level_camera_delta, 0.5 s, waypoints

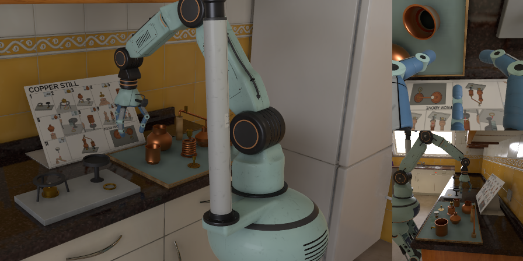R -223 497 1504, -2 100 -1, -97 -2 -25, 73, tips 0 -45 147, 39 22 147, -38 22 147. Base. Camera 630, 1 31 95, 100 -3 0

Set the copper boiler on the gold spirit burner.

R595503643501500498499t500501500i500500500m500500500 B500500500
